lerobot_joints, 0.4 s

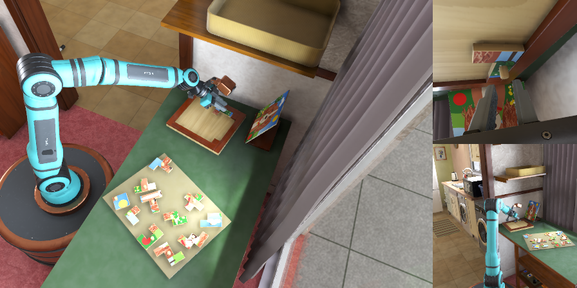R joints -33 10 107 -55 29 72, 785 362 62, 76 2 -65, -3 100 0, 22. Camera 783 -594 1239, 0 54 -84, 99 13 8
{"j1.pos": -32.9, "j2.pos": 9.9, "j3.pos": 107.0, "j4.pos": -54.9, "j5.pos": 29.0, "j6.pos": 72.5, "grip.pos": 20}

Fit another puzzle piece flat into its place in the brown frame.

{"j1.pos": -27.4, "j2.pos": 5.0, "j3.pos": 109.8, "j4.pos": -51.5, "j5.pos": 30.0, "j6.pos": 68.4, "grip.pos": 20}
